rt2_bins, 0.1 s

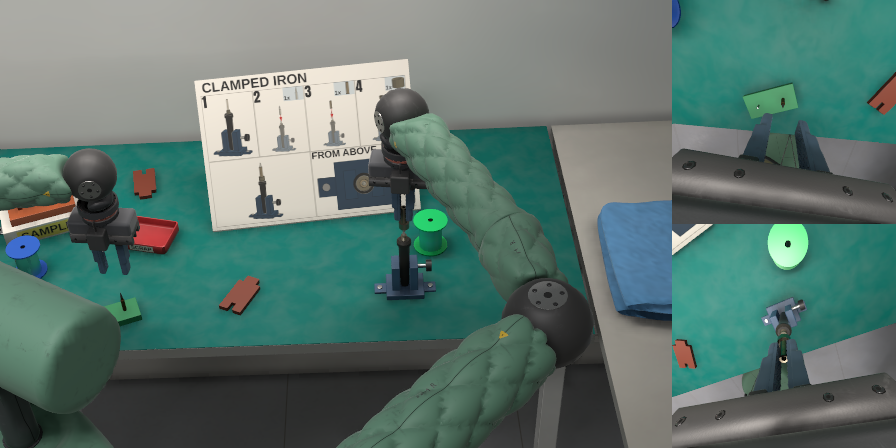R 889 62 988, 0 0 -100, 46 -89 0, 9. L 551 456 925, 0 0 -100, 49 -87 0, 30. Base. Camera -296 -757 2228, 58 48 -66, 59 -80 -6

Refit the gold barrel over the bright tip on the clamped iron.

0 128 128 127 128 128 128 255 128 128 128 128 128 128 185 128 128 128
